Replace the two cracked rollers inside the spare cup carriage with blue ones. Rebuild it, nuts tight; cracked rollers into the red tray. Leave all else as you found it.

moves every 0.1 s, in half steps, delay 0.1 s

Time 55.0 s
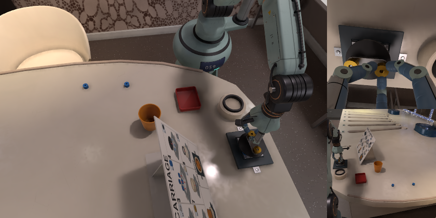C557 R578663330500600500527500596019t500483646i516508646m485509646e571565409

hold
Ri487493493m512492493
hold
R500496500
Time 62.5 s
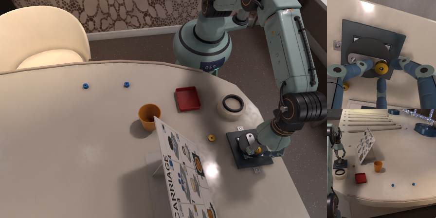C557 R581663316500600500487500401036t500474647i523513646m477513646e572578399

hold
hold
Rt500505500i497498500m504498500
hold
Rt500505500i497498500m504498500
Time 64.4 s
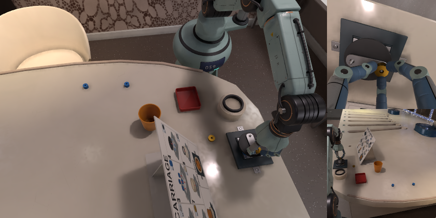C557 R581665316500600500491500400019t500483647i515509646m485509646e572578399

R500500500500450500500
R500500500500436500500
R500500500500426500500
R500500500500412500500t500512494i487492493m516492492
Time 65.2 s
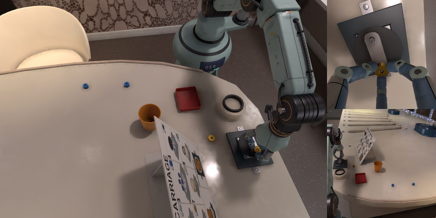C557 R580665316500600500590500457018t500483646i515509646m485509646e572578399

R502500499500396500500
R500500500500394500500
R500500500500394500500
R500500500500396500500
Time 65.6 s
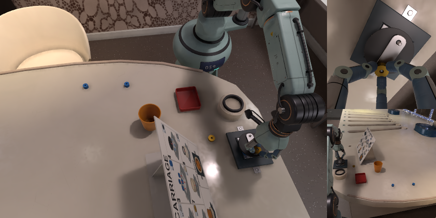C557 R580665316500600500594500534018t500483646i515509646m485509646e572578399

R500500500500394500500
R500500500498394501500
R501500502498402501500
R501500502500440500500
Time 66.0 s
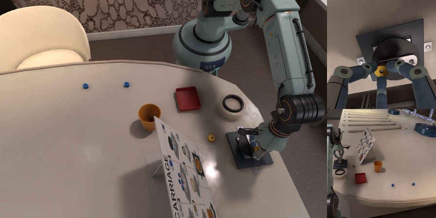C557 R580665316500600499541500591018t500483646i515509646m485509646e572578399

hold
Rt500513494i485492493m517491491
R500500500500500500500t500511495i488494494m515493493
hold
Rt500509496i490494495m512494494
Rt500503499i497498499m504498498
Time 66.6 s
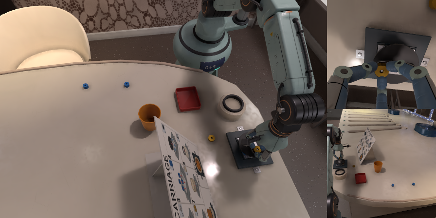C557 R580665316501600500524500597021t500482647i516510647m484510647e572578399

Rt500499500i501500500m499500500
Rt500497500i503501500m497501500
Rt500495500i504502500m496502500
hold
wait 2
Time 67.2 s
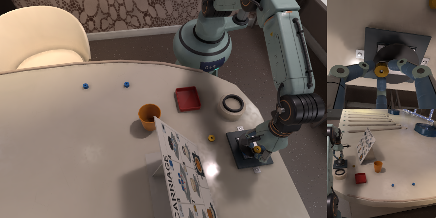C557 R581665316501600500524500597029t500477647i520511647m480512647e572578399

R500500500500502500500t500499500m499500500
R500500500500516500500
R500498500500534500500t500499500i501501500m499500500
R500498500500562500500
R500500500500588500500
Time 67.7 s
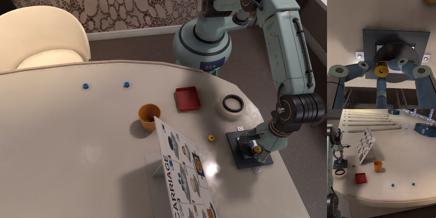C557 R581664316500600500543500590031t500476647i520512647m480512647e572578399

R500500500500600500500
R500500500500602500500
R500500500502602499500
R500500500502602499500
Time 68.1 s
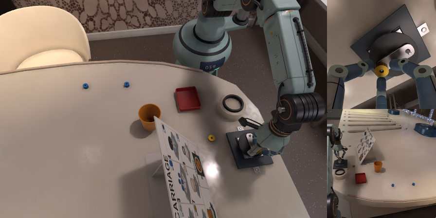C557 R581664316500600499593500536032t500476647i521512647m479512647e572578399

R500500500500600500500
R500500500500602500500
R500500500500602500500
R500500500500602500500
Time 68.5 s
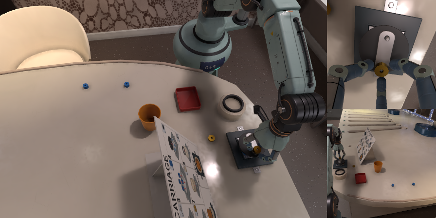C557 R581664316500600500592500460032t500476647i521512647m479512647e572578399

R500500500500602500500
R500500500499602498500
R500500500499602498500
R500500500502604499500
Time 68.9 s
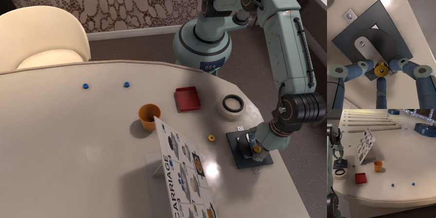C557 R581664316500600499547500411032t500476647i521512647m479512647e572578399

R500500500502602499500
R499500498500602500500
R500500500500602500500
R500500500499602498500
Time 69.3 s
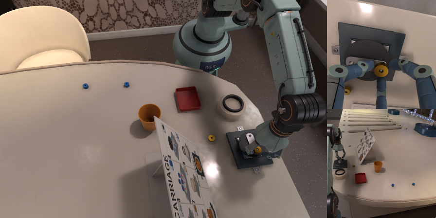C557 R580664316500600500461500408032t500476647i521512647m479512647e572578399

R500500500499602498500
R500500500500604500500
R500500500500602500500
R500500500500600500500
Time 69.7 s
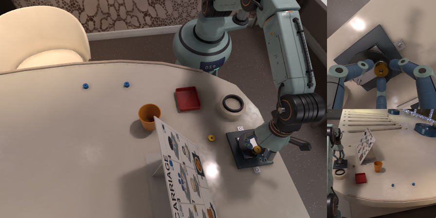C557 R581664316500600500411500454032t500476647i521512647m479512647e572578399

R500500500500604500500
R500500500500604500500
R500500500500602500500
R500500500500602500500
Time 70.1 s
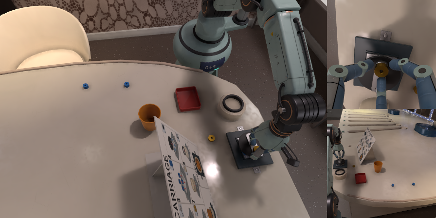C557 R581664316500600500408500538032t500476647i521512647m479512647e572578399

R500500500500602500500
R500500500499594498500
R500500500500560500500
R500500500500520500500
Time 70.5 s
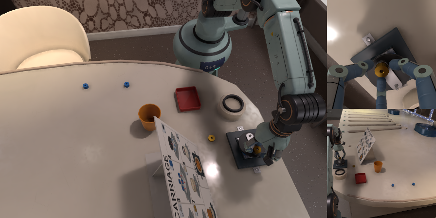C557 R580664316500600500456500590032t500476647i521512647m479512647e572578399

hold
Rt500505500i496497500m505497500
hold
Rt500505500i496497500m505497500
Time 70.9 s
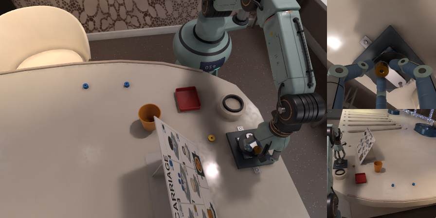C557 R581664316500600500459500591028t500479647i519511647m481511647e572578399

Rt500505500i495498500m505497500
Rt500505500i495498500m501500499
Rt500503498i496498498m505497497
Rt500508496i489493494m513493493
Rt500510494i486492491m516491491
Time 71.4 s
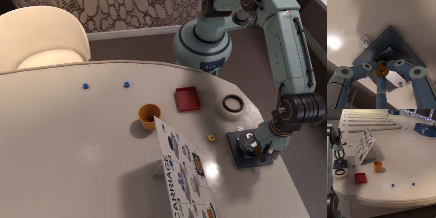C557 R581664316500600500459500591021t500482647i516510647m483509647e572578399

R500500500500492500500i487492492m515492492
R500500500500456500500i488492493
R500498500500416500500
R500498500500398500500t500510495i487492493m515492492
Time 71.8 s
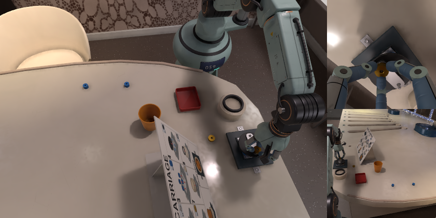C557 R581665316500600500439500579019t500483646i515509646m484509646e572578399

R500498500500394500500t500512495i485491492m517491491
R500498500500394500500t500513494i483490491m519490490
R500500500498396501500t500514493i482490490m519489489
R500500500498394501500
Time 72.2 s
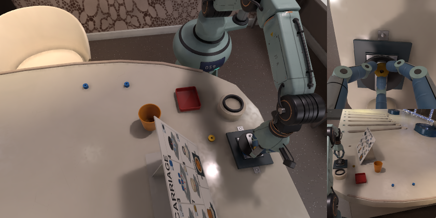C557 R581665316500600500402500522019t500483646i515509646m485509646e572578399

R500498500500396500500
R500498500500396500500
R500500500500394500500
R500498500500398500500
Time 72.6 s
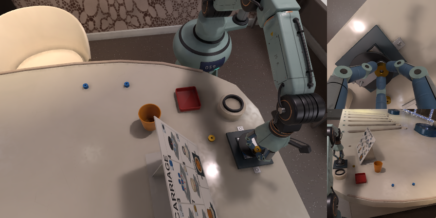C557 R581665316500600500417500444019t500483646i515509646m484508646e572578399

R500498500500398500500
R500500500498396501500
R500500500498394501500
R500498500500394500500
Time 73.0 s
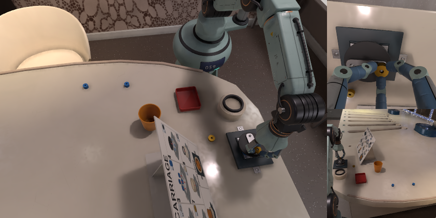C557 R581665316500600499491499400018t500483646i515509646m484508646e572578399

R499500498501396502500
R500500500501396502500
R500498500500394500500
R500500500500396500500i483489489m520491489
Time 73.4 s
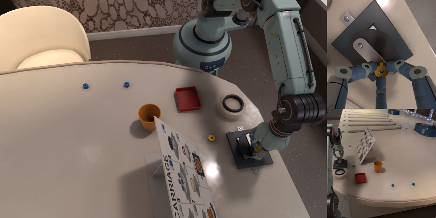C557 R581665316500600500565500424018t500483646i515509646m484508646e572578399

R500500500500396500500
R500500500500394500500
R500500500500396500500
R500498500498394501500
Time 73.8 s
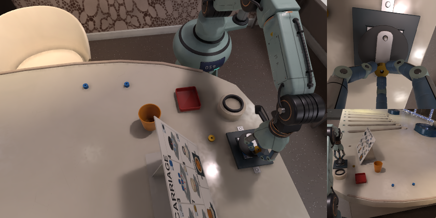C557 R580665316500600500600500494018t500483646i516508646m485509646e572578399

R500498500498396501500
R500500500500394500500m518489489
R500500500500396500500
R500500500498396501500
